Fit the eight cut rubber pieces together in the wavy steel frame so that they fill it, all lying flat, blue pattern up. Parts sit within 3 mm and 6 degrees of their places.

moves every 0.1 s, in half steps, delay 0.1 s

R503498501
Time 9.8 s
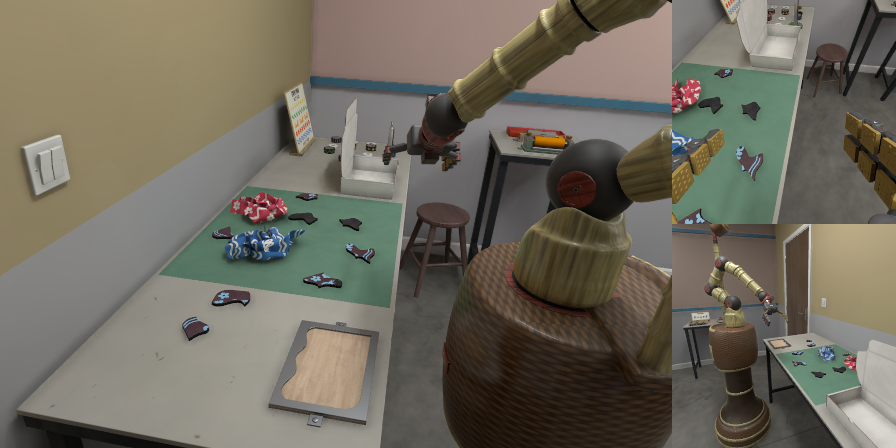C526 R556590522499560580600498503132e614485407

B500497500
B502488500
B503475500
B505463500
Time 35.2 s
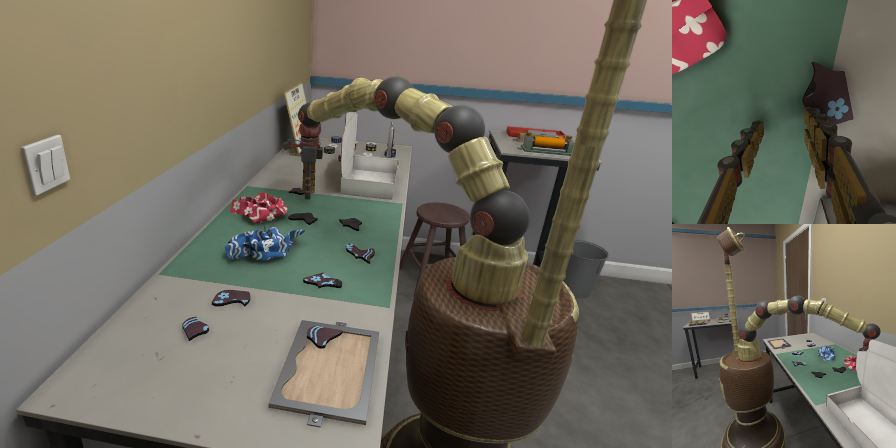C526 R485659641499600501500499600049e545557559

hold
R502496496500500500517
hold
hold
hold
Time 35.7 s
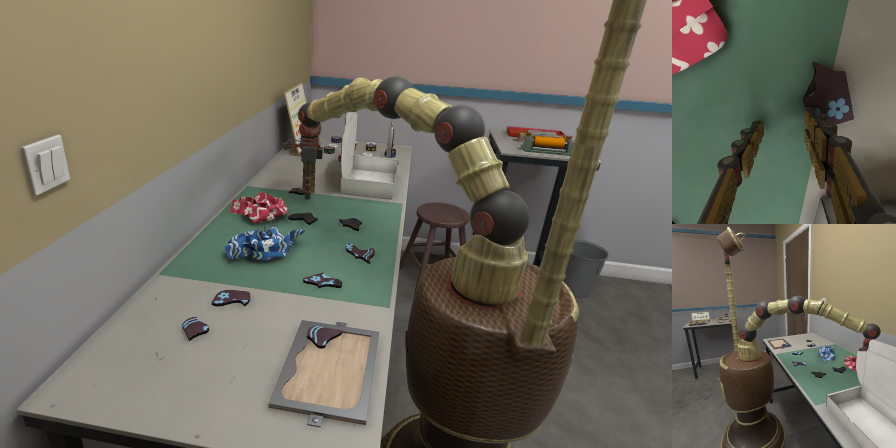C526 R485659641500600501500499600049e545557559

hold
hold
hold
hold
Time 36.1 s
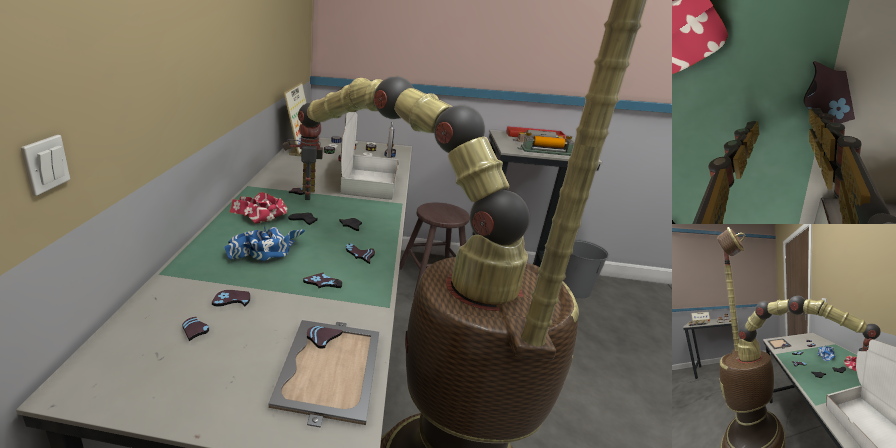C526 R485659641500600501500499600066e545557559

hold
hold
R501494495497498499500
R500490493
R500476496497498499500
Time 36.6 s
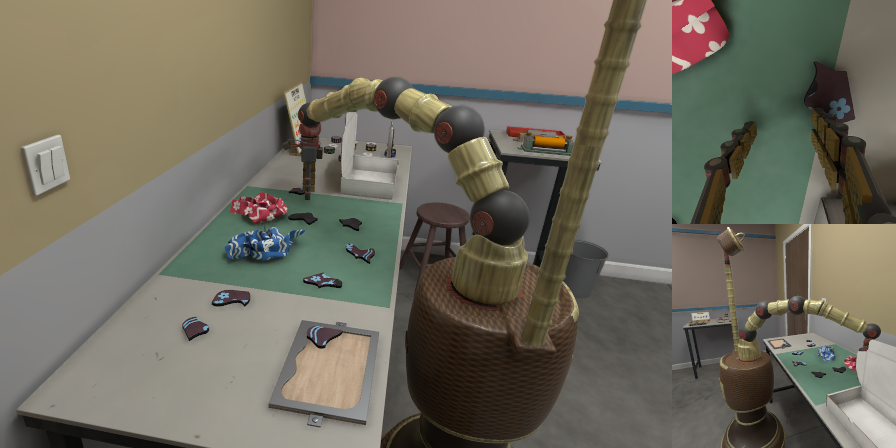C526 R485659640500600500499500600066e545557560

R498462501500496500500
R491454519500488500500
R483458533500480500500
R473470548500474500500
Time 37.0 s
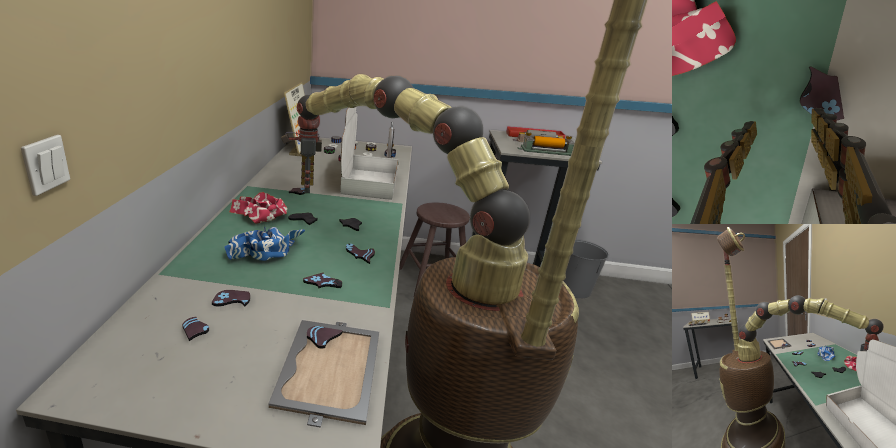C526 R483652643500600500493500600066e545556560

R469478553500472500500
R474486543500476500500
R484490528500482500500
R494492510
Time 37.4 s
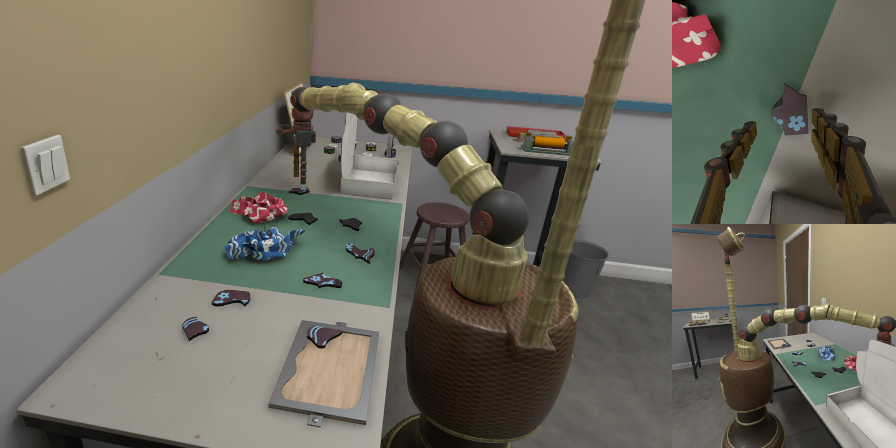C526 R477649653500600499475501597066e539572569

hold
R504496495501500502500
hold
hold
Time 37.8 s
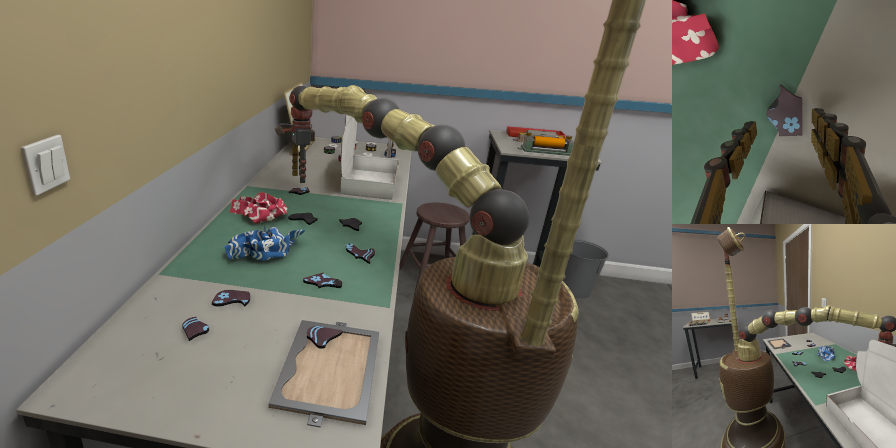C526 R477648654500600499474501596066e539573569

hold
hold
hold
R504494495
hold
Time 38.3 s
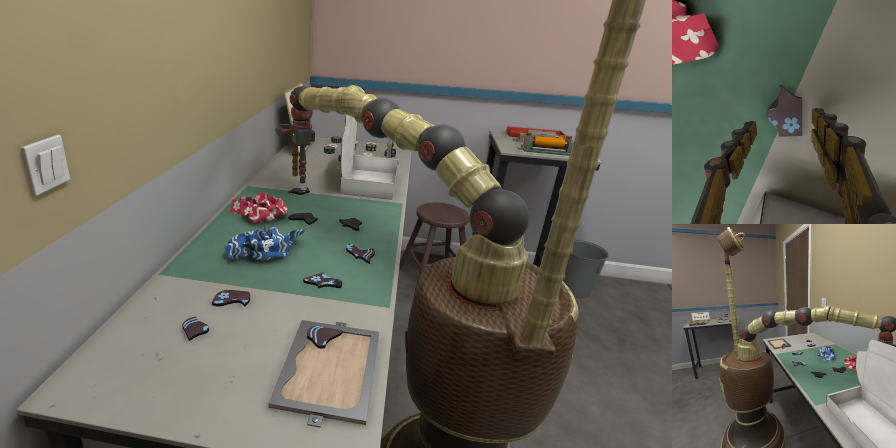C526 R477648654500600499474501596066e539572569

hold
hold
R502504496
R502512496
R504524495
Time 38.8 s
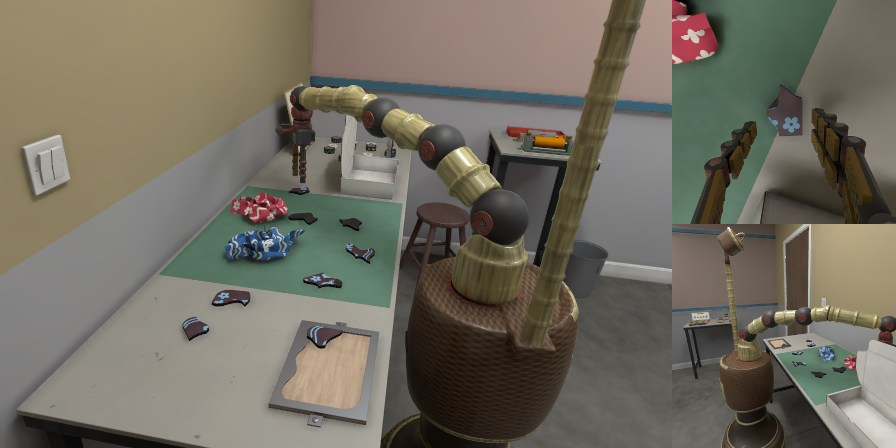C526 R477649654500600499474501596066e539573569

R504532495
R504536495
R501532497
R502522496
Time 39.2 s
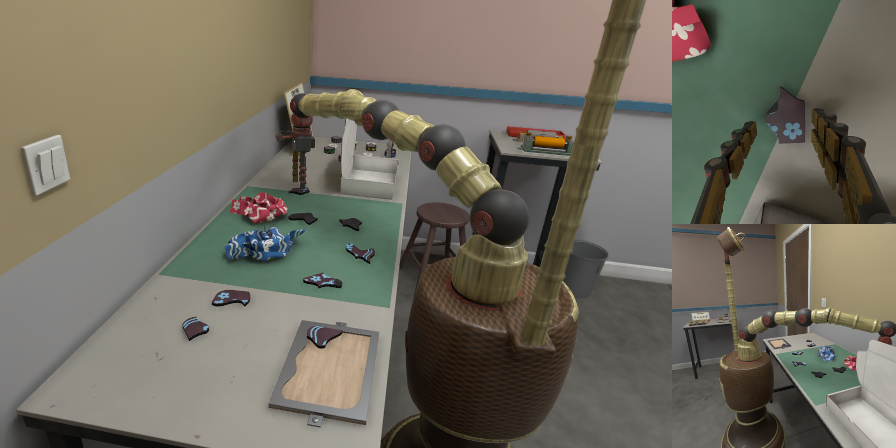C526 R477656654500600499474501596066e539575570

R502516496
R502506496
R502504496
hold
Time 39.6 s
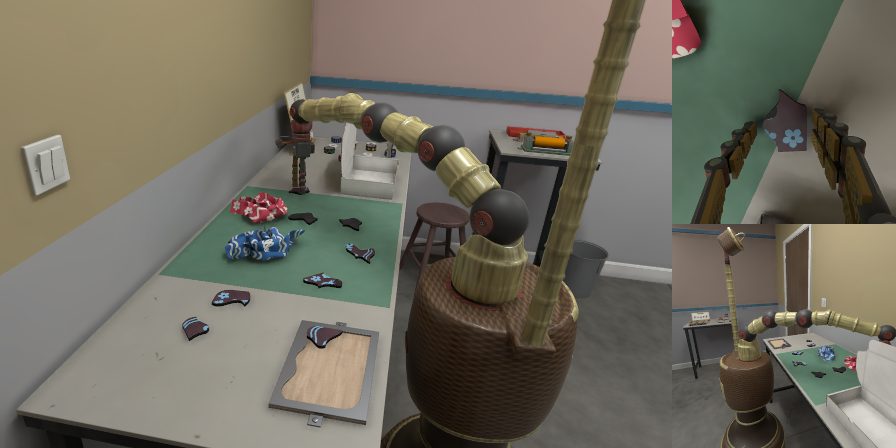C526 R477660654500600499474501596066e539576570

R502498496500500500483
hold
hold
hold
hold
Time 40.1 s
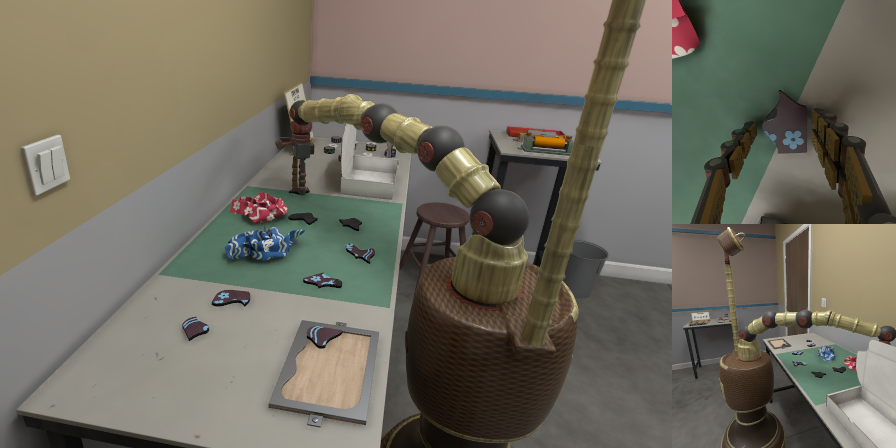C526 R477660654500600499474501596066e539576570

hold
hold
hold
hold
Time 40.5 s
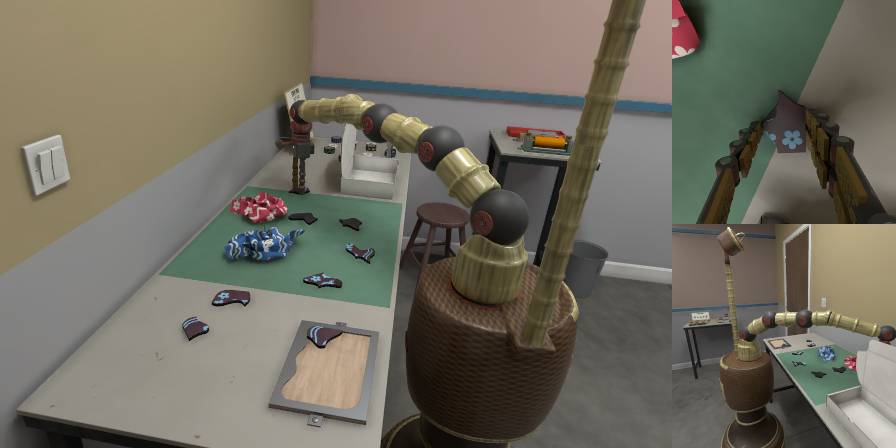C526 R477660654500600499474501596052e539576570

hold
R505488497
R505478497
R502460496
R502446492500496500500
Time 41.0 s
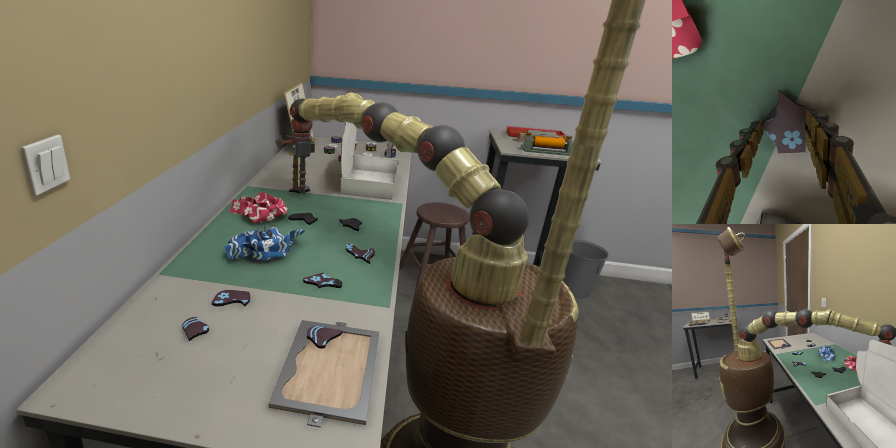C526 R477658654500600499474501596051e539576570

R499436479500488500500
R498434464500476500500
R493440441501458502500
R489448423500442500500
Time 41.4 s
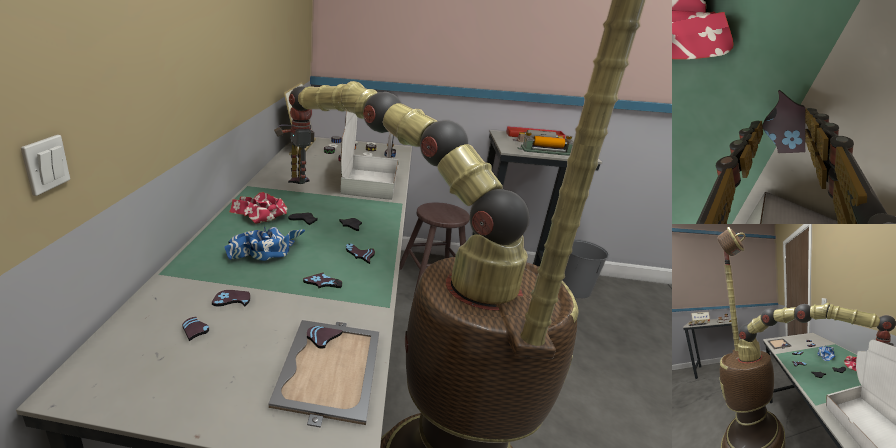C526 R476647649500600499463501593051e540568567

R489460407500432500500
R486470401500426500500
R488482398500422500500
R491488398500422500500
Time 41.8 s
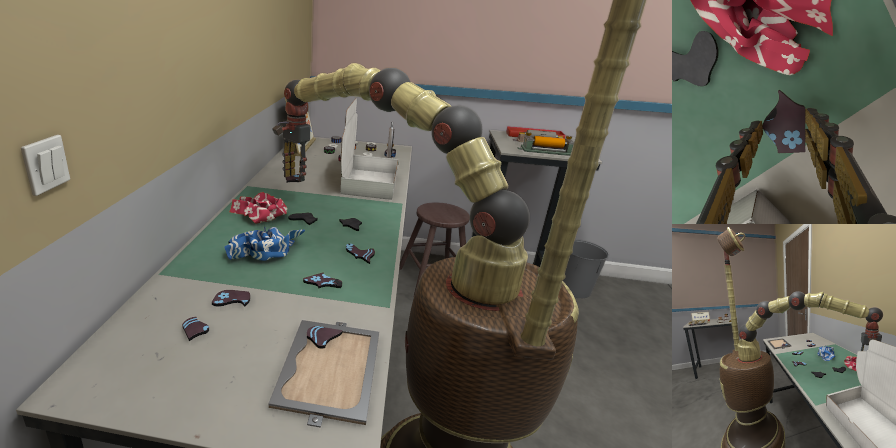C526 R473640631499600500424500565051e542551555

R500492398499422498500
R510494399499422498500
R517496399500422500500
R524496400498424501500
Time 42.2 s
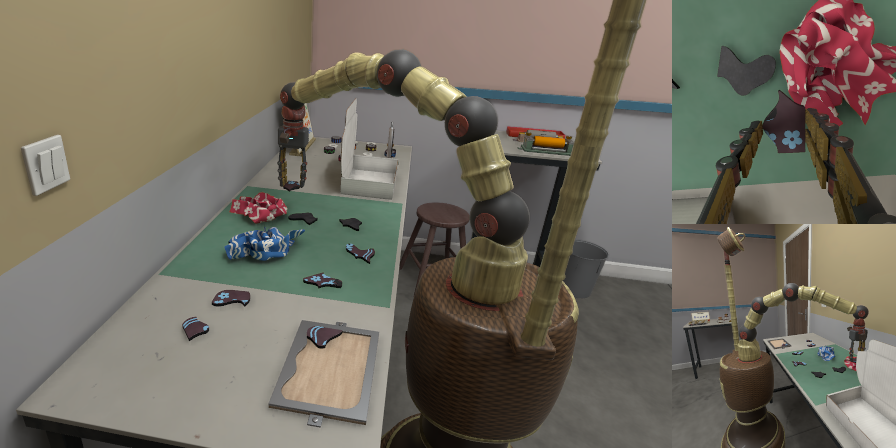C526 R474639608500600500400500508051e546536538

R526494399497424499500
R527494400499422498500
R527496400499422498500
R530496401500422500500
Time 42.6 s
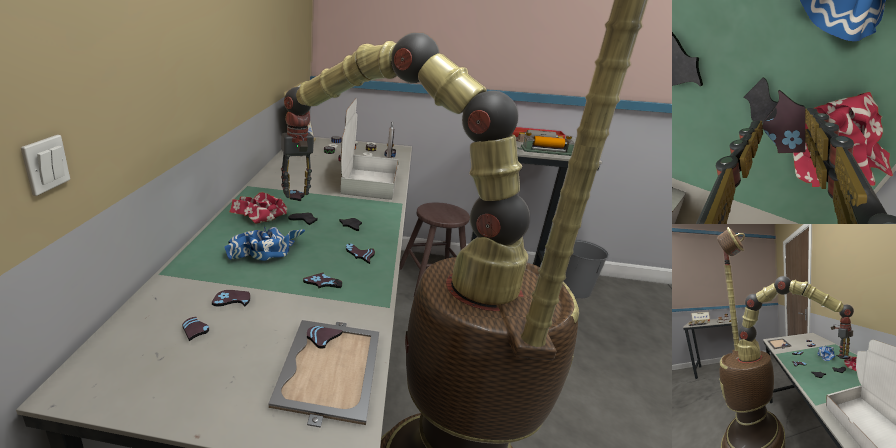C526 R479639588500600500410500456051e553526526

R529496399500422500500
R529496399499422498500
R529496399499422498500
R528496402497422499500
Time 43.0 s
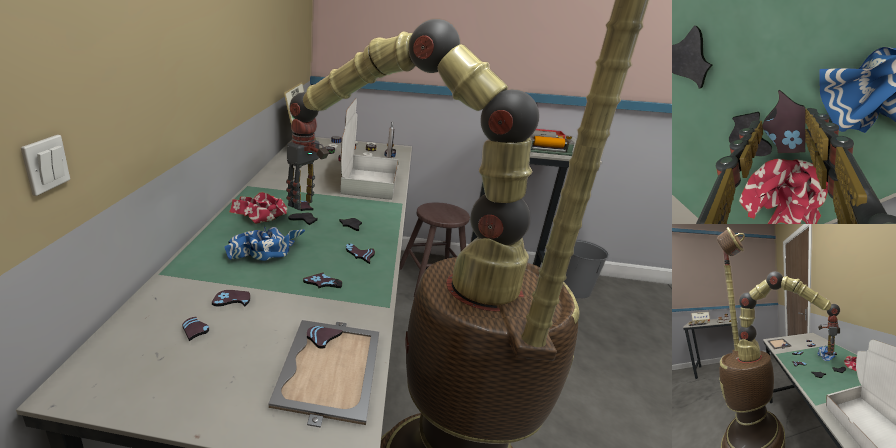C526 R485639568500600500447500415051e560519514

R528496402497422499500
R527496400499424498500
R528498398499424498500
R529496399500422500500
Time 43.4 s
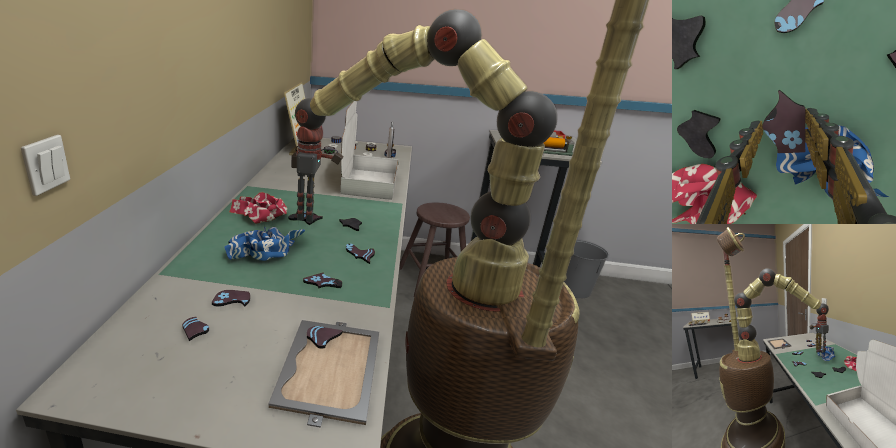C526 R490639549500600500498500400051e568515504

R528498402498422501500
R528500402497422499500
R527506400499422498500
R527510400499422498500
